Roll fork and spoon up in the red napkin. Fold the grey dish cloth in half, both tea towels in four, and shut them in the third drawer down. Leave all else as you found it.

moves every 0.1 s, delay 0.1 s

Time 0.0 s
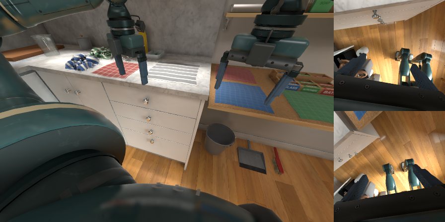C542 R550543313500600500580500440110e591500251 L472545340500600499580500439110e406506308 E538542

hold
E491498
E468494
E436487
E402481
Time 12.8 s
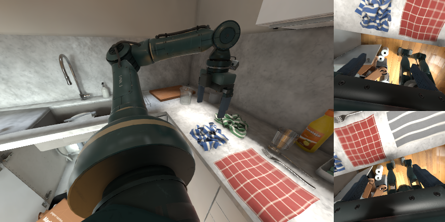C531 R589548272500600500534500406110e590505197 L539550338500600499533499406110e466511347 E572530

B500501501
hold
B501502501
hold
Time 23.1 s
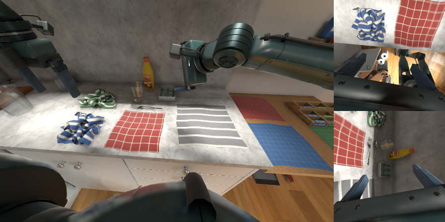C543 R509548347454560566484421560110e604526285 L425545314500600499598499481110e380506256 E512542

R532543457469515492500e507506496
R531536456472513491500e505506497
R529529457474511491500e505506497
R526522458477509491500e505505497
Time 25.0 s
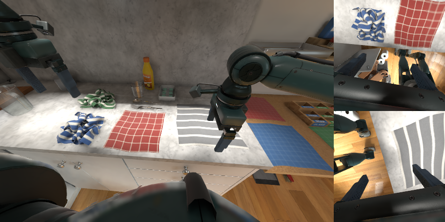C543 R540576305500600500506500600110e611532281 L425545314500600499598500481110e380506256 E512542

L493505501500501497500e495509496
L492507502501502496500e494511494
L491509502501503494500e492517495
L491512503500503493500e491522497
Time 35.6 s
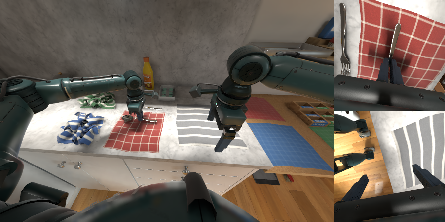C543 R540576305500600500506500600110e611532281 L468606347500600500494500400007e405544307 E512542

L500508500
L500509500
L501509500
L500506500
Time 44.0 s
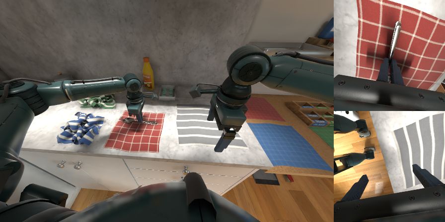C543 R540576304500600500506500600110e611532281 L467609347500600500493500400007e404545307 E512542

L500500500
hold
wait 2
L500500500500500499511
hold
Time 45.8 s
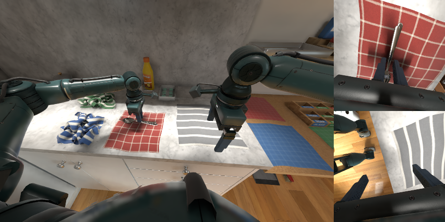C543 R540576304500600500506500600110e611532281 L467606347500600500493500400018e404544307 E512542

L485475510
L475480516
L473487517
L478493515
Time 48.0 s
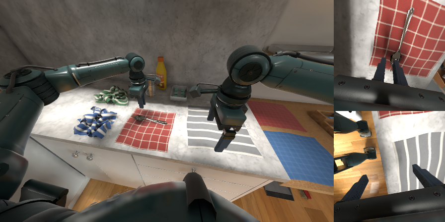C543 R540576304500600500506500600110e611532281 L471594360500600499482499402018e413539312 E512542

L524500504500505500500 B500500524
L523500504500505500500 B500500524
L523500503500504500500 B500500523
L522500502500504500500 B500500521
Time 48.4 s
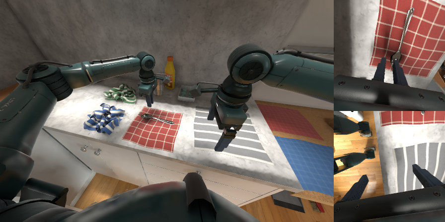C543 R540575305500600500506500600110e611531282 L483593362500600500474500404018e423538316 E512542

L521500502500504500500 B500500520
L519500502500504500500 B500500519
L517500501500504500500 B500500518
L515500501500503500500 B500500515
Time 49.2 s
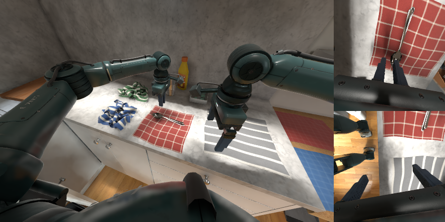C543 R540575304500600500506500600110e611531281 L496593363500600500465500406018e434539320 E512542

L502500500
hold
hold
hold
R496501509500502500460 L499502502500500500507
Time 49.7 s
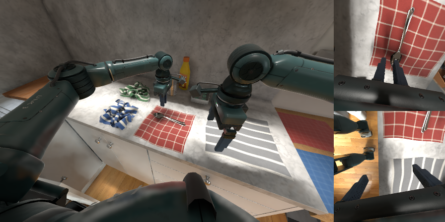C543 R540575305500600500506500600110e611531281 L497593363500600500464500407018e436539320 E512542

R492503517500505500460 L499503504
R489505522500506500460 L498505505
R489506524500506500460 L498505505
R489507526500507500460 L498505505
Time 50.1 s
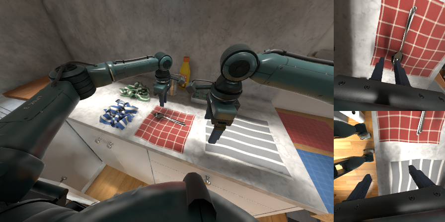C543 R537577310500600500512500599088e607532284 L497594364500600500464500407025e436539320 E512542

R489508528500508500460 L498505505
R489510531500509500460 L498506506
R490512533500509500464 L498507507
R492514535501510500500 L497508508
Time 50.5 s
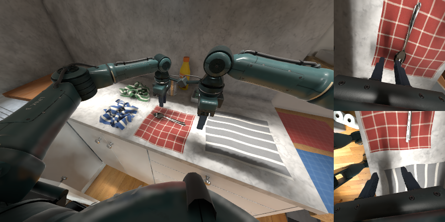C543 R532580322500600499523501597052e599533289 L496596366500600500464500407025e437540320 E512542

R494515535501509500500 L497507508
R495516534501506500500e480506510 L497507508
R497518533e480504509 L497507508
R499519533 L497507508
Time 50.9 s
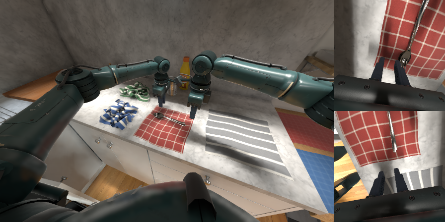C543 R529586337500600500535500594025e591536294 L495600370500600500464500407025e438542320 E512542

R500520531 L498507507
R500520528 L498506506
R501521525 L498506506
R502519523 L498505506
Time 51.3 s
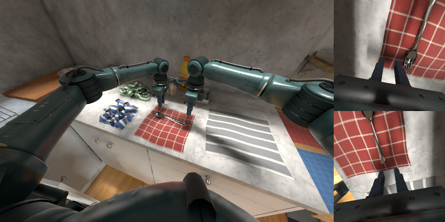C543 R528594350500600500535500594025e582539297 L494602373500600500464500407025e439543320 E512542

R503519521 L498505505
R504517519 L498504504
R504515516 L499504504
R503509509
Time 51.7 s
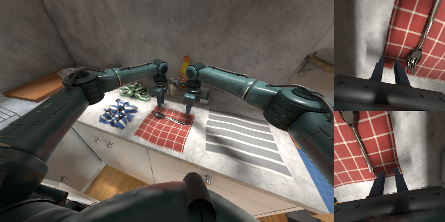C543 R529603360500600500535500594025e573545299 L493604375500600500464500407025e441544320 E512542

R501503503 L500501501
hold
hold
R500503500 L499503500
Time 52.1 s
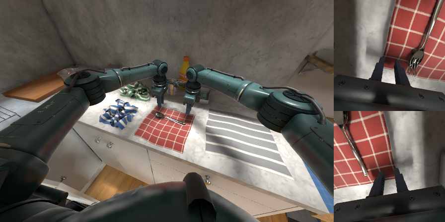C543 R529605361500600500535500594025e572545299 L493605376500600500464500407025e441545321 E512542

R500506499 L500506499
R499510498 L500510499
R500512498 L499512499499499500500
R500511498 L499511499
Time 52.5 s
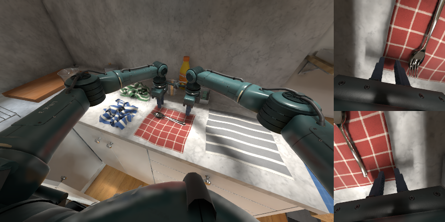C543 R529607361500600500535500594025e572546299 L493607375500600500464500407025e441546320 E512542

R500508498499501500500 L500508499
R499504499
R499502500500500500500
R500500500 L500500500
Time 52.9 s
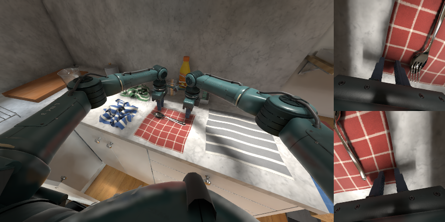C543 R529610360500600500536500593025e572548299 L492611375500600499465499406025e442548320 E512542

Le500495500
hold
hold
hold
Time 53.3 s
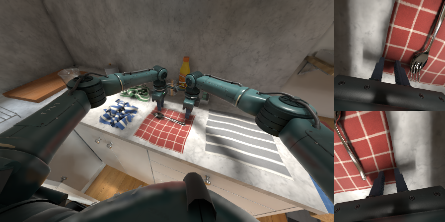C543 R529611360500600500536500593025e572549299 L492611375500600500465500406025e442547320 E512542

R500501500 L500502500
R500502500 L500503500
R500504500 L500504500
R500504500 L500503500
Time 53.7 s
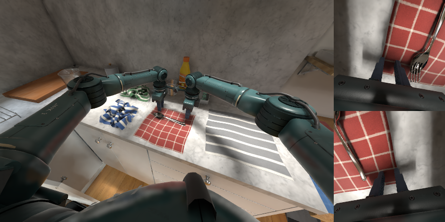C543 R529612360500600500536500593025e572549298 L492612375500600499465499406025e442548320 E512542

R500504500 L500503500
R500503500 L500504500
R500504500
hold
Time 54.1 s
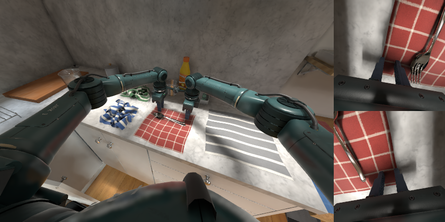C543 R529613360500600500536500593025e572550299 L492613375500600500465500406025e442548321 E512542

R500505500 L500504500500500500500
hold
hold
R500505500500500500495 L500504500500500500495
R500504500
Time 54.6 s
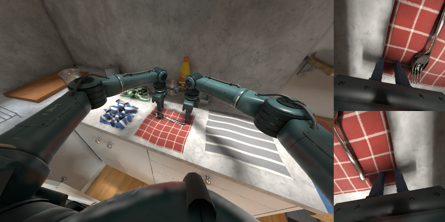C543 R529613360500600500535500593024e572550299 L492613375500600500465500406024e442548321 E512542

R501504500500500500495 L499504501500500500495
R501504501
R501504501500500500495 L500504501500500500495
hold
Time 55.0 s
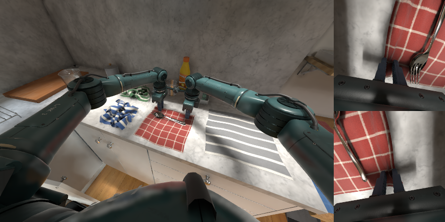C543 R529613360500600500535500594011e572550299 L492613375500600500465500406011e441548321 E512542

R501504500499500500497 L500504501500500500497
hold
R500505500500500500497 L499504500500500500497
hold
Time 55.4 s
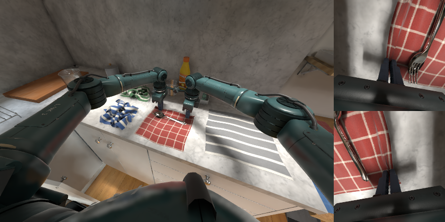C543 R529613360500600500535500594002e572550299 L493613375501600500465500406003e441548321 E512542

R501504500
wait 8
L499505501
hold
L499504501
R501505500
hold
hold
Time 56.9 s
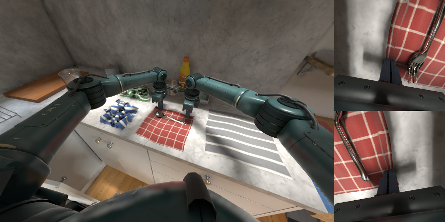C543 R529613360500600501535500594002e572550299 L492613375501600500465500406002e441548321 E512542

hold
R499499498502501498500 L499499499502500500500
R498493496504501497500 L498494497505500499500
R497488494506500497500 L498489496507500498500
R498487493507500497500 L498487494507500497500
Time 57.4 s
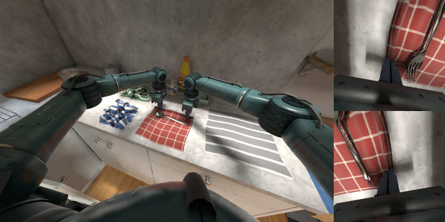C543 R528610359503600506536493593002e576548298 L492610374502600506465507406002e436547319 E512542

R497490493508500497500 L498489494508501497500
R497492493508500496500 L498491494508501497500
R496493492509500496500 L498492494509500497500
R495493491509500496500 L498491492510500496500
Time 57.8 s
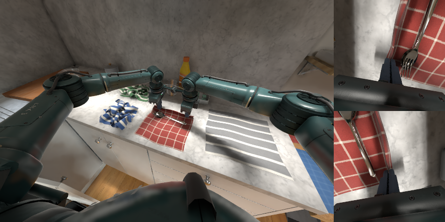C543 R527606356507598517535482592002e580546297 L491606371506598517465518408002e428545318 E512542

R495494490510500496500 L497492492510500496500
R495495489511500496500 L497493492510500496500
R495496488511500496500 L497495491511500495500
R495497488511500495500e502491500 L497496490511500495500
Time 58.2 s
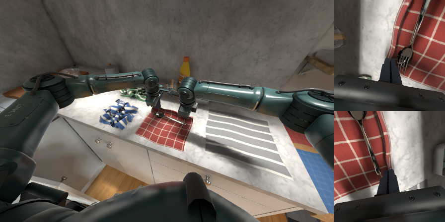C543 R525604351512594532533466588002e583543296 L490603368511594532467534412002e419544315 E512542

R495498489511500495500 L496498490511500495500e481500491
R495500490510500495500 L496499491511501496500
R496501490510500496500 L497500491511501496500
R496503490510500496500 L497501491510500496500
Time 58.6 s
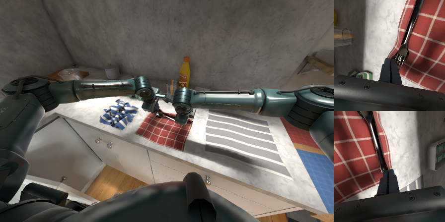C543 R524604347518587546531450581002e584540296 L488602364517587547469550419002e410545311 E512542

R496503491509500496500 L496501492509500496500
R496504491508500496500 L497502492508500497500
R496505492508500496500 L497503493508500497500
R497505492507500497500 L498502493508500497500
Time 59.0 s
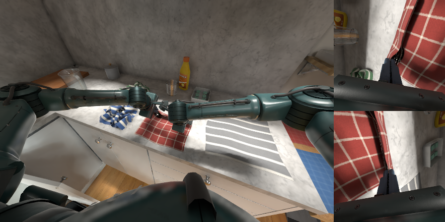C543 R522605343523578558528438573002e582541297 L487602360521578558472562427002e405547307 E512542

R497505493507500497500 L497503494507500497500
R498505494506500497500 L498503494506500498500
hold
R500501499501500500500 L499500499501500499500
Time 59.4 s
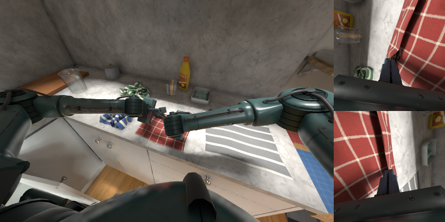C543 R521607340526571565525430567002e578543298 L486603358524572566474570433002e401551304 E512542

hold
L500500500
hold
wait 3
R500500499501500500520 L500499499500500500520
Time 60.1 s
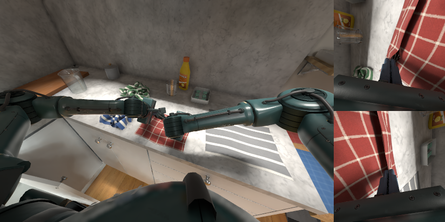C543 R521607340525571565525430567002e578543298 L486603358525571566475570433002e401551303 E512542

R500499499
R499499498 L499498498501500500500
R499499498 L499498497
R499499497 L499498497
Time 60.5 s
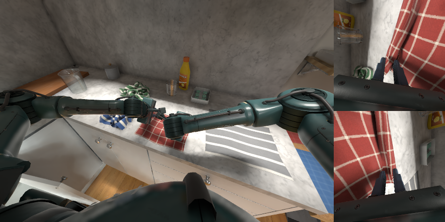C543 R521607339525571566525429566022e578543298 L486603357525571566475570434022e400550303 E512542

R499499498 L499498498
hold
hold
hold
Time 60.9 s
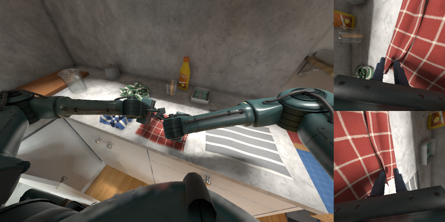C543 R521606339525571566525429566022e578543298 L486602356525571566475571434022e400550303 E512542

hold
R498494494498499501503 L497494493498500501503
R495488489496499502500 L494489487496500501500
R494484486494500503500 L493485483494500502500
R494486485492500503500 L492487482492500503500
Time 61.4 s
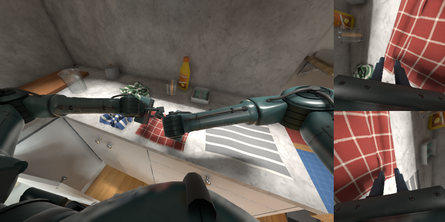C543 R519603336523574563526433569025e579541298 L484599353524573563474568431025e398549302 E512542

R494490484490500504500 L492492482490500504500e495485498
R494494484488500505500 L492498482488500504500e498489499
R493496484486500505500 L491502481486500505500e500492500
R493498483485500506500 L490503481485500506500
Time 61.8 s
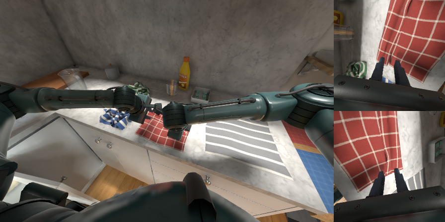C543 R516599328518586548530448580025e581540297 L480597344519585549470552420025e396543301 E512542

R493498483484500506500 L491503481484500507500
R494499485485500506500 L493502482484500507500
R495499487486500506500 L493502484485500506500
R495500490487500506500 L494502487486500505500
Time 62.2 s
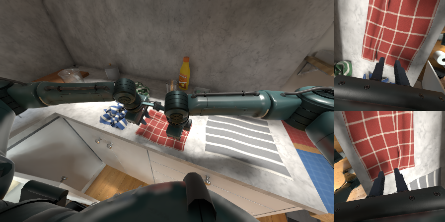C543 R514598322511595530533468589025e583541297 L477597337511595530466532412025e398541302 E512542

R496500492488500505500 L495502491488500505500
R497500494489500504500 L497501493490500504500
R498500496491500503500 L498501495491500504500
R499500498493500503500 L498501497493500503500
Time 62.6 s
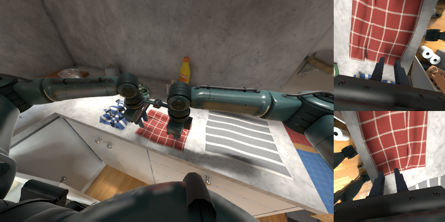C543 R513598319505599513535486593025e584544296 L475598333505599514465515408025e400540304 E512542

Re503500499 L499501499496500502500
R500500499
L500500499
hold
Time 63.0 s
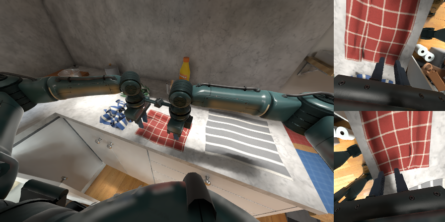C543 R513598318503600509535491593025e585544296 L475599332503600508464509407025e402540305 E512542

R500501500
R500505500499500500500 L500504500499500500500
R499509498498500501500 L499509499498500500500
R499515497497500501500 L499516497497499501500
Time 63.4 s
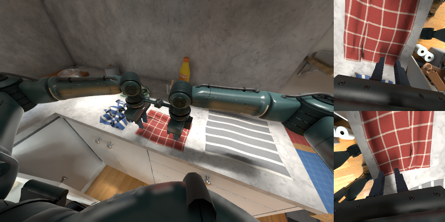C543 R513600318503600508535492593025e585545296 L475600332503600508464508407025e402541305 E512542

R499520496497500501500 L499519497497499501500
R498522496496500501500 L499521496496500502500
R498521495496500502500 L499521496496500502500
R498517496497500501500 L499517497497500501500
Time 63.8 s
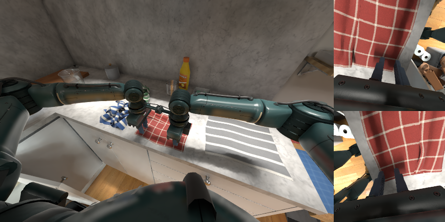C543 R512608316501600502535497594025e584550296 L475608330501600502465502406025e403544306 E512542

R499512498498500501500 L499512498
R499506499 L499506499499500500500
Le501496501
hold
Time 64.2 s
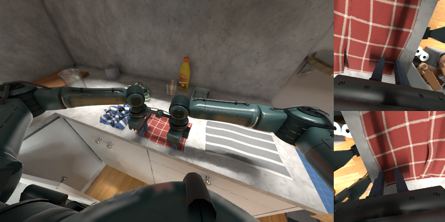C543 R511612315500600500535500594025e584553295 L474612330500600500465500406025e403546306 E512542

hold
hold
hold
R500501500 L501501500
R500502500 L500502500
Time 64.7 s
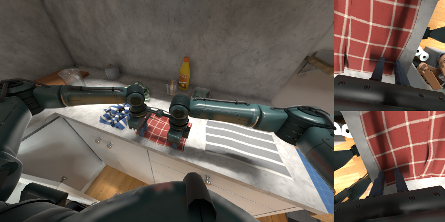C543 R511612315500600500535500594025e584553295 L474612330500600500465500406025e404545306 E512542

R500503500 L500503500
R500503500 L500503500
R500503500 L500504500
R500504500
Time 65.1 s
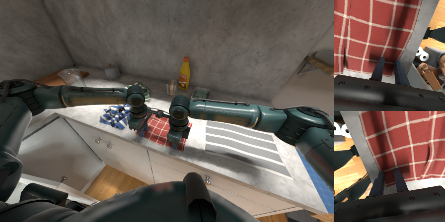C543 R511613315500600500535500594025e584554295 L474612330500600500465500406025e404545307 E512542

hold
hold
R500504500500500500495 L500504500500500500495
hold
R501503500500501499495 L500503500500500500495
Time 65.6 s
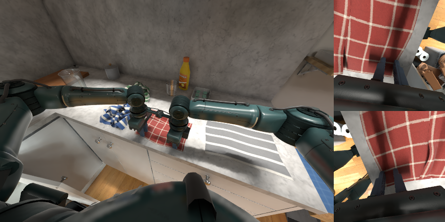C543 R511613315500600500535500594020e584554295 L474612330500600500465500406020e404545307 E512542

hold
R501503501500500500495 L500503501500500500495
hold
R501503501500500500497 L500503501500500500497
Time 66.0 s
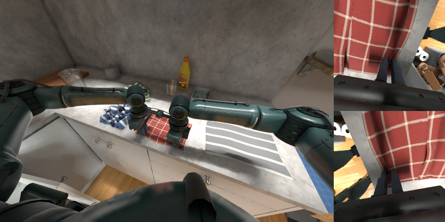C543 R511613315500600500535500594011e584554295 L475612330500600500465500406010e404545307 E512542

hold
R501503500500500499497 L500503500500500500497
hold
hold
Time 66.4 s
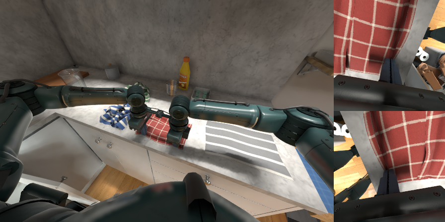C543 R511613315500600500535500594002e584554295 L475612330500600500465500406002e404545307 E512542

hold
hold
R500503500500500500505 L499504500500500500505
hold
L499503500
hold
R501504500
hold
R500503500
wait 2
R501496501 L500497501
R502489502 L501490503
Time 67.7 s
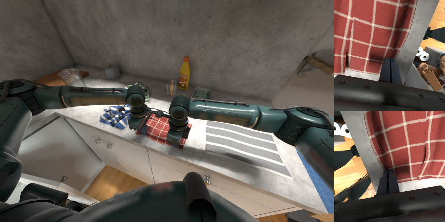C543 R511613315500600500535500594002e584554295 L475612330501600500465500406002e404545307 E512542

R502484504 L502484505
R502483504 L501483505
R502484505 L502483506500500501500
R502484507 L503484507
